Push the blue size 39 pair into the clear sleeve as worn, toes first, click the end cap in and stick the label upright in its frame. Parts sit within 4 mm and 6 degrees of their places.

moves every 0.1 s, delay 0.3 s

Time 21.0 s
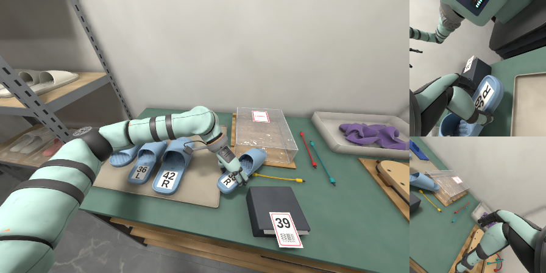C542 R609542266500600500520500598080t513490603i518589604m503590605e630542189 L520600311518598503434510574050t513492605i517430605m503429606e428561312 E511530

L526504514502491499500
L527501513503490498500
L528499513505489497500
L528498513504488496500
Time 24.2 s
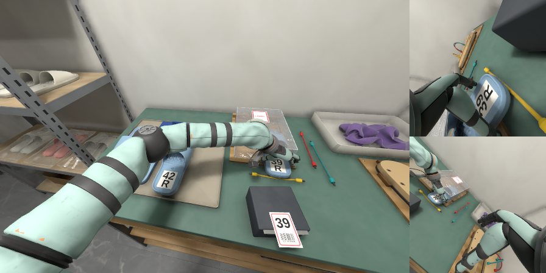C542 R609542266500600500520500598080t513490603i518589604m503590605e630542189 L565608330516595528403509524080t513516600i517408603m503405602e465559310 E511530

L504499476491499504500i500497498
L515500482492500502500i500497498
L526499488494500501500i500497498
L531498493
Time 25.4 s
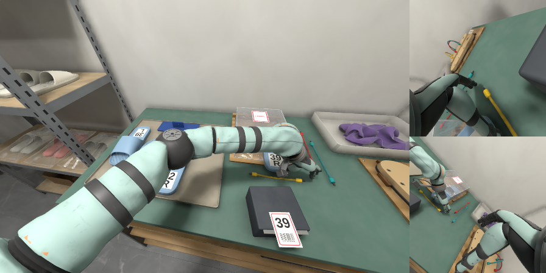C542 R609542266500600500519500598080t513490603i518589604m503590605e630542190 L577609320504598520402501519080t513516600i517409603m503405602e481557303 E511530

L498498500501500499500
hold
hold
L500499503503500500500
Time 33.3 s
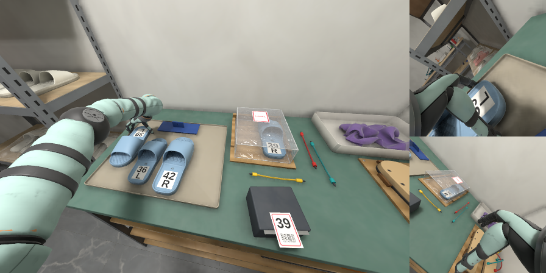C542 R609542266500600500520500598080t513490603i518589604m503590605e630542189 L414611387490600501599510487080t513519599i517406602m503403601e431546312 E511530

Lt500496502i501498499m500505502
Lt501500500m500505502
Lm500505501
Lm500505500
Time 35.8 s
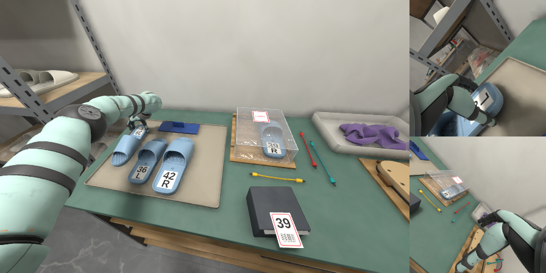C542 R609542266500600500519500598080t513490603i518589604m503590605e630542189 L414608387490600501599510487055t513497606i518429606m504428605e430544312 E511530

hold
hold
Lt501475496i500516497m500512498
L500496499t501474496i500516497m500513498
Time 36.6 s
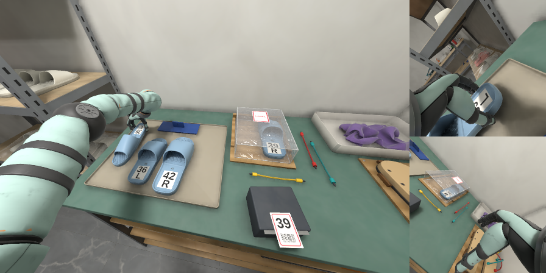C542 R609542266500600500519500598080t513490603i518589604m503590605e630542189 L414606387490600501599510487049t513495605i518433606m503433605e430543312 E511530

L500479499
L500474498499501499500
L501469495499502499500
L502465491497505498500t499474496m500510498
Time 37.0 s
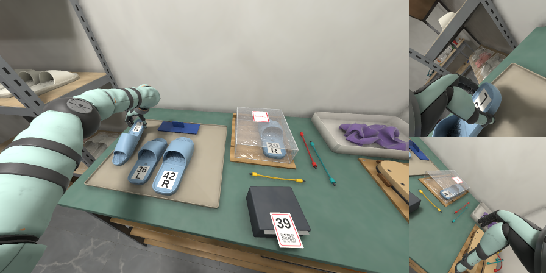C542 R609542266500600500519500598080t513490603i518589604m503590605e630542189 L414600387490600501599510487048t514494605i518434606m503433605e429540311 E511530

L503461487494508496500e490473490
L505460482492512494500
L508460476490516493500
L510461472489520492500
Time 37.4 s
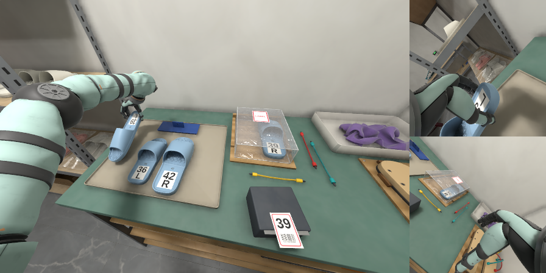C542 R609542266500600500519500598080t513490603i518589604m503590605e630542189 L415586385493600498598507481048t514494605i518434605m503433606e426531309 E511530

L511464469489522491500
L512469468488523491500
L512473467489523491500
L514479466490524491500
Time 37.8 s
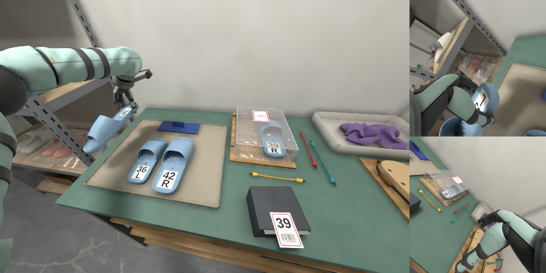C542 R609542265500600500519500598080t513490603i518589604m503590605e630542189 L420569374501599485589492456048t513494605i518434605m503433606e416518300 E511530

L515486465490525492500
L516492464491525492500
L518498463492525491500
L520503462493525492500
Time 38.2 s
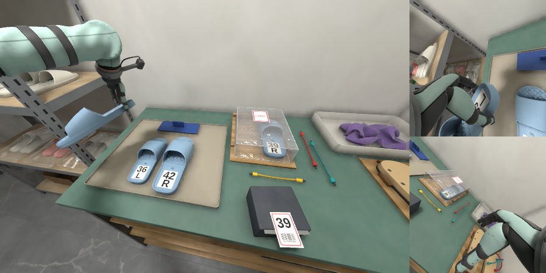C542 R609542266500600500519500598080t513490603i518589604m503590605e630542189 L426559359505595469566474430048t513494605i518434605m503433606e404512291 E511530

L521507461494525492500
L523510461494525492500
L524512461495526493500
L526513461496526493500
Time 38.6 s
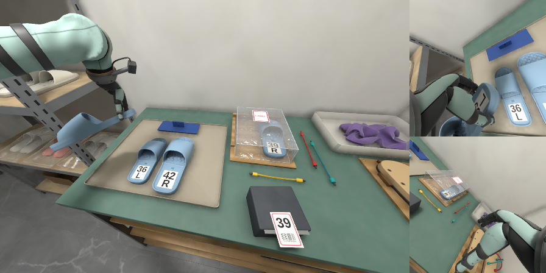C542 R609542266500600500519500598080t513490603i518589604m503590605e631542189 L434560343502591459532460414048t512494605i518434605m503433606e395513283 E511530

L528512461497526492500
L530510462498526492500e496501496
L532508463499527493500
L533504465500526493500
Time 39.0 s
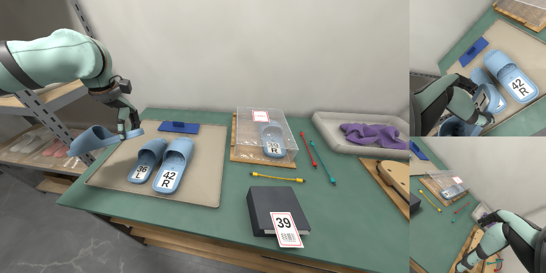C542 R609542266500600500519500598080t513490603i518589604m503590605e631542189 L445565326494589455492454411048t512494605i518434605m503433606e388517278 E511530

L534501466501526492500
L535498468501526492500
L535494471502526493500
L535491474503526492500
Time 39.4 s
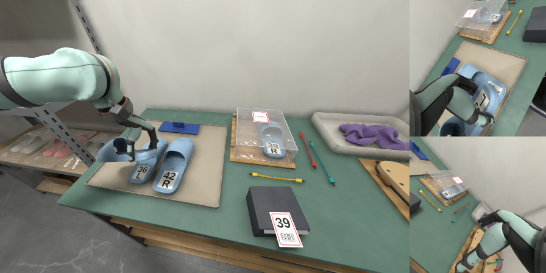C542 R609542266500600500519500598080t513490603i518589604m503590605e631542190 L459569311485590459454457422048t512494605i518434605m503433606e387518277 E511530

L535489476503526492500t502474496i499513498
L534489478504526492500
L532490481505525491500e516495513
L530492484506525490500
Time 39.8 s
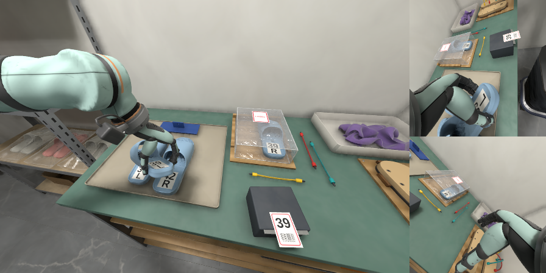C542 R609542266500600500520500598080t513490603i518589604m503590605e630542190 L474567299481594470423467446048t512494605i518434605m503433606e391516281 E511530

L528494487506525490500
L526499490507524490500
L524505492508524490500
L521510494508524490500
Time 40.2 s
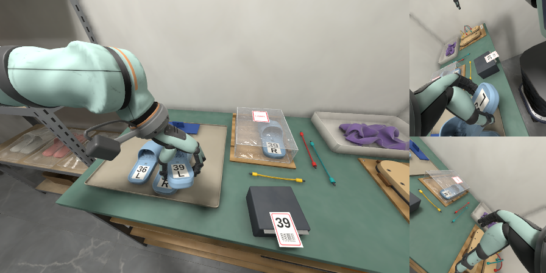C542 R609542266500600500520500598080t513490603i518589604m503590605e630542190 L488563292484598485404481478048t513494605i517434605m503433606e398514287 E511530

L518516496509523489500
L516521498509522489500
L513524499509522489500
L511524500509520490500
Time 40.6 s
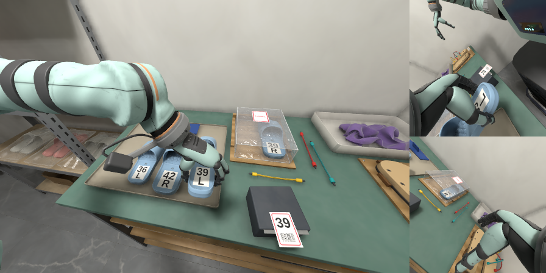C542 R609542266500600500520500598080t513490603i518589604m503590605e630542190 L499566290496600501401496513048t513494605i517434605m503433606e404518294 E511530

L508522500508516492500e504521509
L506517500506511494500e502518507
L503511500504508496500e501516505
L501506500502505497500e500509502
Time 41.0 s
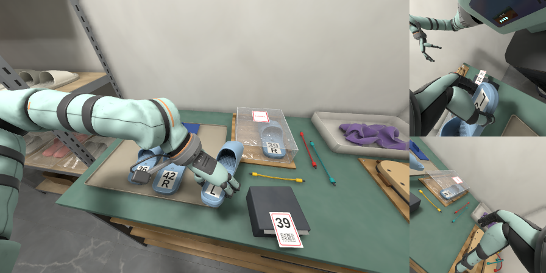C542 R609542266500600500520500598080t513490603i518589604m503590605e630542189 L505578290514598513410507543048t513494605i517434605m503433606e407530301 E511530

Le500502500
L499500498501500500500
hold
hold
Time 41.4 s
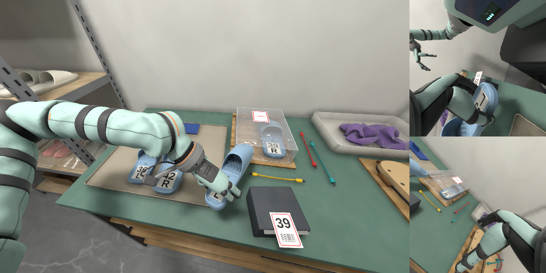C542 R609542266500600500519500598080t513490603i518589604m503590605e630542189 L507582290521597515416510553048t513494605i517434605m503433606e407536303 E511530

L499507507500503502500
L499516515499506504500
L502520518499506504500
L505521519500505502500
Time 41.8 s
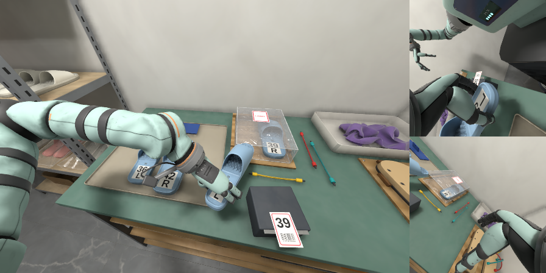C542 R609542266500600500520500598080t513490603i518589604m503590605e630542190 L507583291520597516416509554048t513494605i517434605m503433606e408536303 E511530

L509520518
L511520517t499474496i500514498m501510498
L511522515502500499500
L512522515503500499500
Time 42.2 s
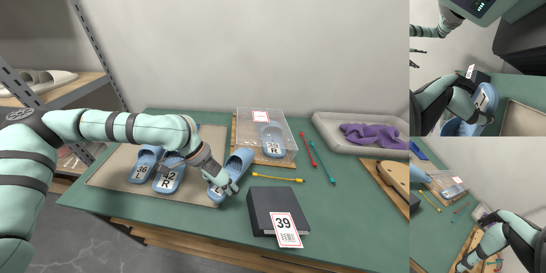C542 R609542266500600500520500598080t513490603i518589604m503590605e630542189 L509593299517598512421506561048t514494605i517434605m503433606e412543306 E511530

L514518516502498499500
L517513517502495499500
L520508519502493499500
L522504520501492499500e521502505
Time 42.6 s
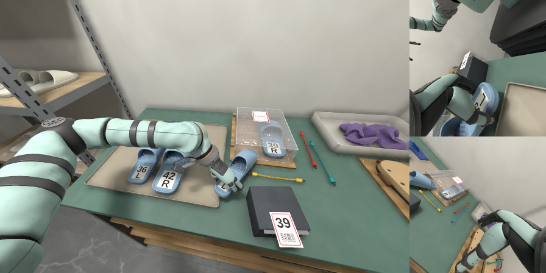C542 R609542266500600500520500598080t513490603i518589604m503590605e630542189 L515603306517598514421505561048t513494605i518434606m503432606e418551309 E511530

L522502520502490498500
L521501521503488498500
L521499522503487498500
L520498522503486499500
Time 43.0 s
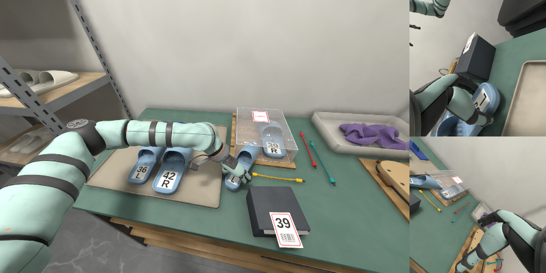C542 R609542266500600500520500598080t513490603i518589604m503590605e630542189 L524607316516597517415505552048t512494605i518433606m503432606e426554312 E511530

L520498523503486499500
L520497523504487498500
L516497519504488498500
L512497514503491499500t501481498i500510499m500508499
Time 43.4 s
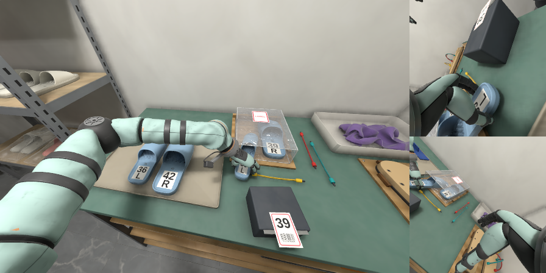C542 R609542266500600500520500598080t513490603i518589604m503590605e630542189 L534608326513596523406505535048t512493605i518433606m503432606e435554313 E511530

L506497508502495499500t500493500i500504500m500503500
Lt500501500i500499500m500499500
Lt500501500i500499500
L499498499t500501500i500498500m500499500
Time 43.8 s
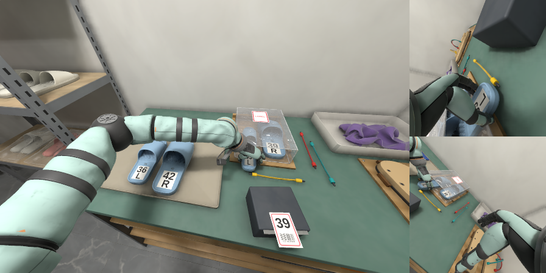C542 R609542266500600500520500598080t513490603i518589604m503590605e630542189 L540609334511595529402505520049t512494605i518433606m503432607e443552314 E511530

Lt500501500i500498500m500498500
Lt500504500i500493500m500493499
Lt500510499i500485499m500485498
Lt500516496i500483498m500483498
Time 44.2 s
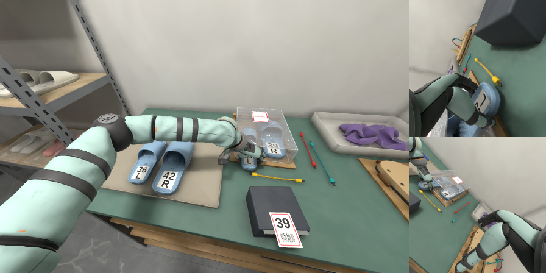C542 R609542266500600500519500598080t513490603i518589604m503590605e630542189 L541608334511595529402505520055t513498605i518430606m503429607e443552314 E511530

Lt500517494i500484496m500484497
Lt500511495i500489496m500489497
Lt500504498
Lt500499500
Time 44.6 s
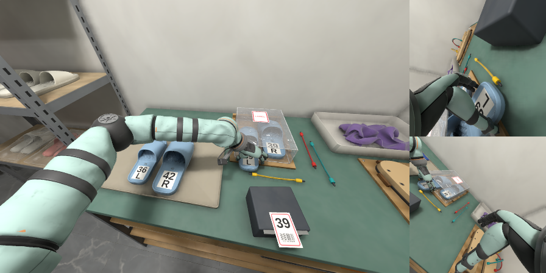C542 R609542266500600500520500598080t513490603i518589604m503590605e630542189 L541608334511595529402505520080t513510603i518414605m503413605e443552314 E511530

hold
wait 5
L494501488496499503500e501493500
L490503476492499506500e501491500
L490501474491500506500
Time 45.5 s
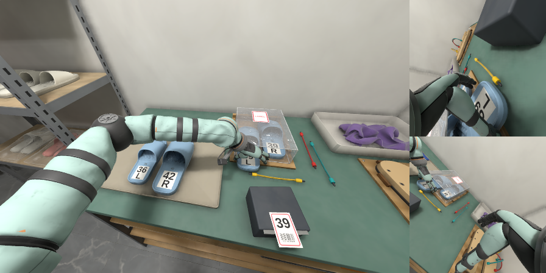C542 R609542266500600500520500598080t513490603i518589604m503590605e630542189 L541608334511595529402505520080t513516600i518405601m503405602e443552314 E511530

L490498477490500504500
L484497484490501503500
L477498491491501502500
L470499500493501502500
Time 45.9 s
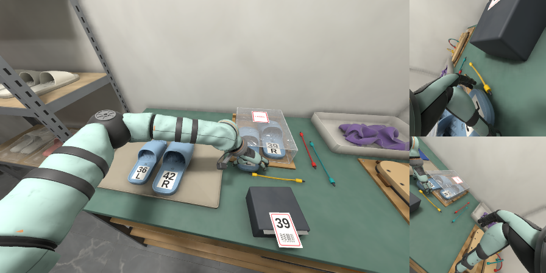C542 R609542266500600500519500598080t513490603i518589604m503590605e630542189 L537610327505598521402501519080t513516600i518405601m503405602e443549314 E511530

L468499507495501501500
L481498516501499500500
L497499523508496499500
L505499525511494498500
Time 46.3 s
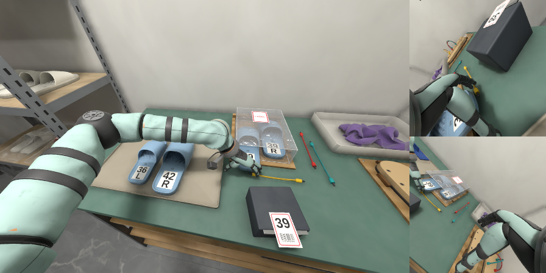C542 R609542266500600500519500598080t513490603i518589604m503590605e630542189 L528609322501600508402500520080t513516600i518405601m503405602e435550313 E511530

L506498522511494498500
L503498512507496499500
L500498503503499499500
hold
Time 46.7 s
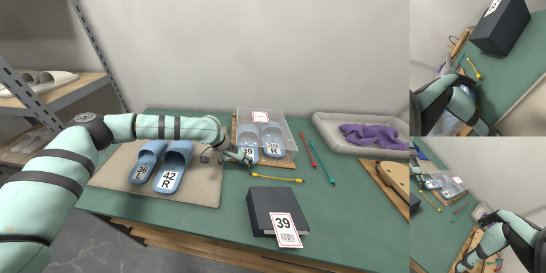C542 R609542266500600500519500598080t513490603i518589604m503590605e630542189 L525610332502599516401500515080t513516600i518405601m504405602e432550313 E511530

hold
L501500503503498500500e504496501
L503501508507496500500
L503500509508496499500
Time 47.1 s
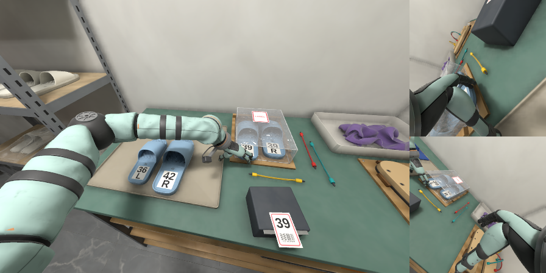C542 R609542266500600500520500598080t513490603i518589604m503590605e630542189 L526609335503597522401500512080t513516600i518405601m503405602e433550313 E511530

L503500508507497499500
L502499505505498499500
L500499501
hold
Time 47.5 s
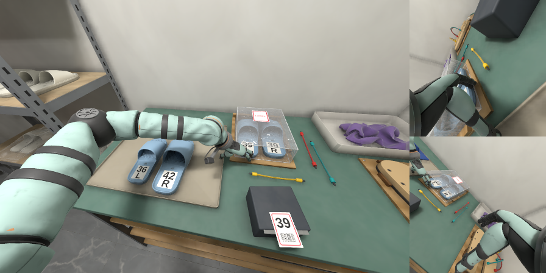C542 R609542266500600500520500598080t513490603i518589604m503590605e630542189 L527609338502595530400500508080t513516600i518405601m504405602e434548313 E511530

hold
L497494489
L495489479
L495480482
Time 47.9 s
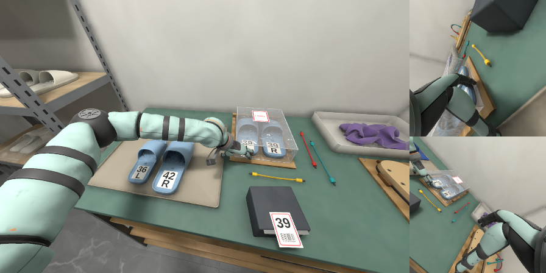C542 R609542266500600500519500598080t513490603i518589604m503590605e630542189 L528610340502594534400500506080t513516600i518405601m503405602e435548313 E511530

L497472490
L498469494
L497470494
L492475494499497500500
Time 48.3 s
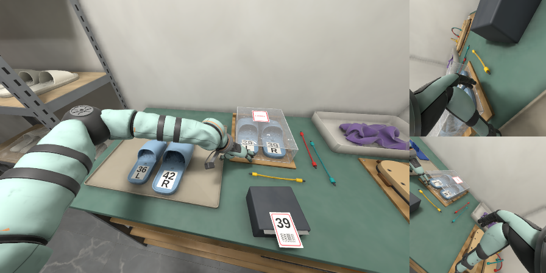C542 R609542266500600500519500598080t513490603i518589604m503590605e630542189 L527605334502594534400500506080t513516600i518405601m503405602e432545313 E511530

L486481494499494499500e489485495
L483484494499493498500e485487494
L483484494498493498500
L484485494498494498500
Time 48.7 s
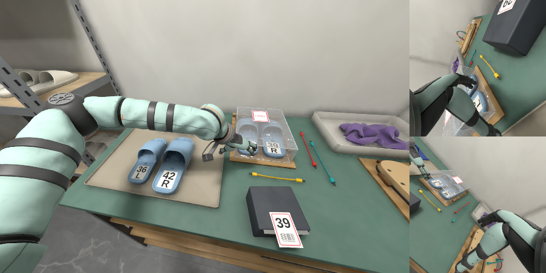C542 R609542266500600500520500598080t513490603i518589604m503590605e630542189 L525593332502594534400500504080t513516600i518405601m503405602e429537311 E511530

L484485494498494498500
L484485495498493498500
L484485495499493498500
L483485494499494499500
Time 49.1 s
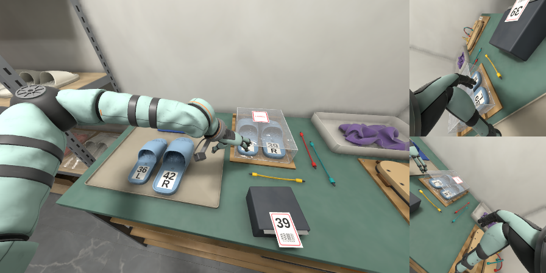C542 R609542266500600500519500598080t513490603i518589604m503590605e630542189 L518587330501595532400503494080t513516600i518405601m503405602e423532309 E511530

L483485494498493499500
L484485494498493498500
L484486494499493498500
L483486494499493498500
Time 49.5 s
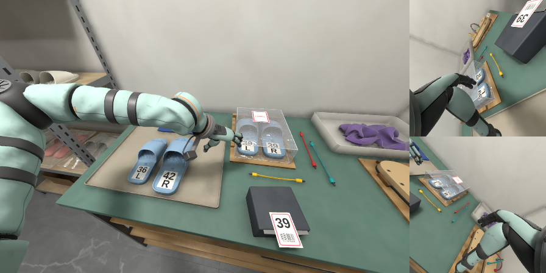C542 R609542266500600500519500598080t513490603i518589604m503590605e630542189 L511581327501595530402506484080t513516600i518405601m503405602e415528305 E511530

L483486495498494498500
L484487495498494499500
L484487494498493499500
L484487494499493498500
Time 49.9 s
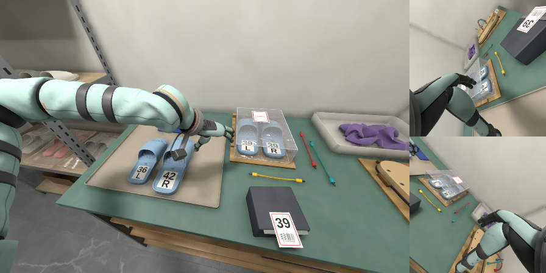C542 R609542266500600500519500598080t513490603i518589604m503590605e630542189 L504575325501596528404509473080t513516600i518405601m503405602e409525300 E511530

L484487494499494498500
L483487494499494498500
L483488494498493498500
L484489495498493499500
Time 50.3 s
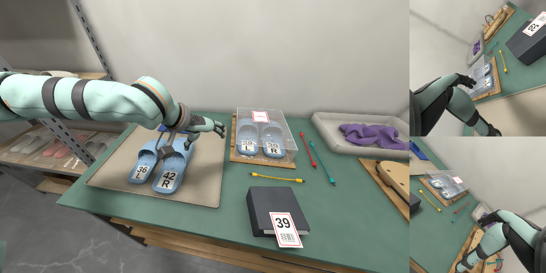C542 R609542266500600500519500598080t513490603i518589604m503590605e630542189 L498570323501597526408510463080t513516600i518405601m503405602e402522295 E511530

L484489495499493499500
L484489494499493498500
L483490494498494498500
L483490494498494499500
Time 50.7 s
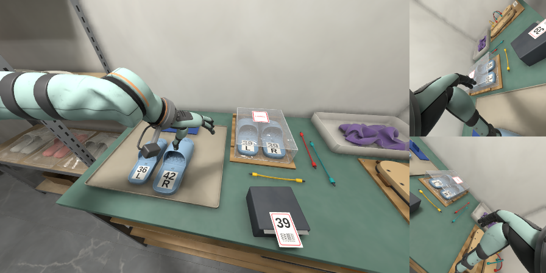C542 R609542266500600500519500598080t513490603i518589604m503590605e630542190 L491565321501597524412512454080t513516600i518405601m503405602e397520289 E511530

L484490494498493499500
L484490494499493498500
L484490494499493498500
L484491494498493498500
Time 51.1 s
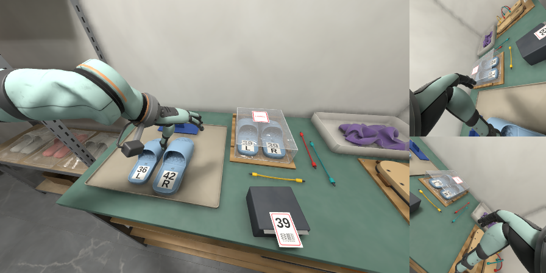C542 R609542266500600500519500598080t513490603i518589604m503590605e630542190 L484561318501598521418513445080t513516600i518405601m503405602e391519283 E511530

L484492495498494498500
L484492495499494499500
L484492494499493499500
L484492494498493498500
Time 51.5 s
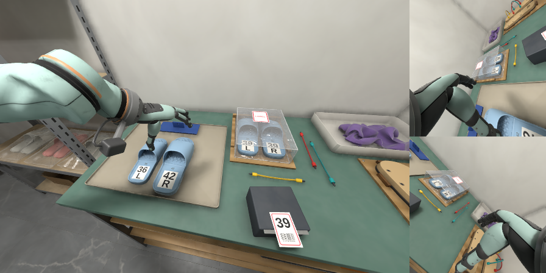C542 R609542266500600500519500598080t513490603i518589604m503590605e630542190 L477557316502598519425514436080t513516600i518405601m503405602e386520276 E511530

L483492494498493498500
L483493494499493499500
L484493494499494499500
L484493494498494498500
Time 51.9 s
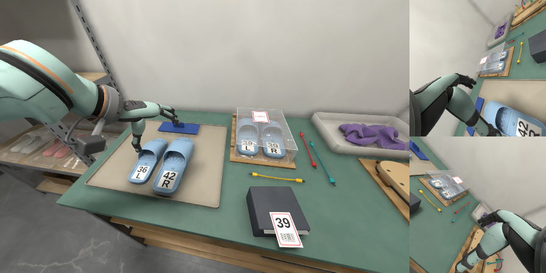C542 R609542266500600500519500598080t513490603i518589604m503590605e631542190 L470554314503598517432515428080t513516600i518405601m503405602e381521270 E511530

L484494494498493498500
L484494495499493499500
L484493495499493498500
L484494494499493498500
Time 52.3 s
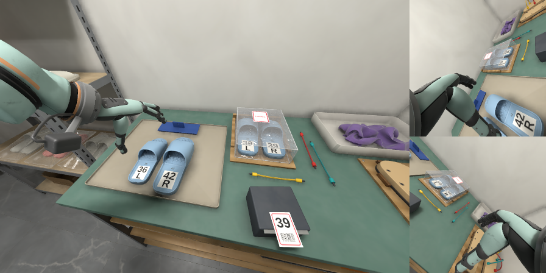C542 R610542266500600500519500598080t513490603i518589604m503590605e631542190 L463552312504599516440515421080t513516600i518405601m503405602e377523263 E511530

L485494494499494499500
L491496496
L497498498499499500500
hold
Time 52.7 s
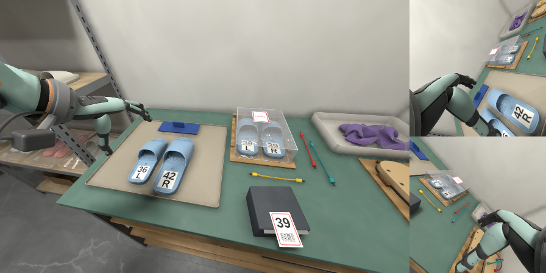C542 R610542266500600500519500598080t513490603i518589604m503590605e631542190 L456550310505599514449515415080t513516600i518405601m503405602e374525256 E511530

hold
hold
L492496497500497499500
L487495495499495498500
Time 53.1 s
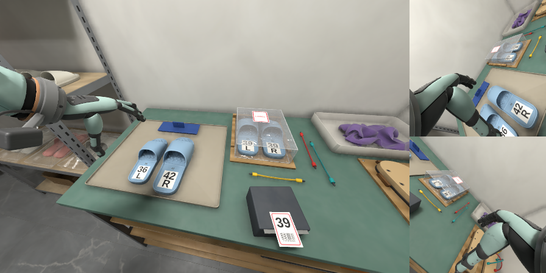C542 R610542266500600500519500598080t513490603i518589604m503590605e631542190 L454549309505599513452514413080t513516600i518405601m503405602e374526254 E511530

L490496496499496499500
L496498498
hold
hold
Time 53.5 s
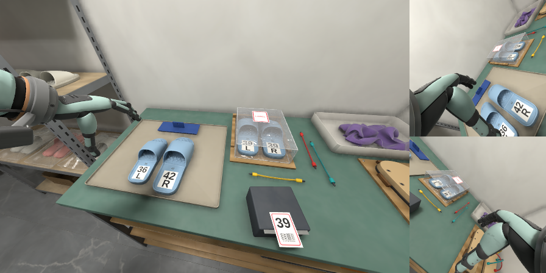C542 R610542266500600500519500598080t513490603i518589604m503590605e631542190 L451548308506599513456514412080t513516600i518405601m503405602e373527251 E511530

hold
hold
B500502500
B500508500
